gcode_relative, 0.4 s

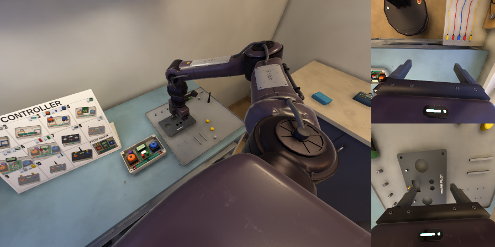R 474 -387 53, 0 0 -100, -98 17 0, 88. L 337 278 232, 0 0 -100, 24 97 0, 110. Base. Head -46 52. Camera 108 -55 651, 43 -45 -79, -72 -70 0

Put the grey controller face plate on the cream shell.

T1 G91 G1 X0.3 Y0.5 Z-10.2
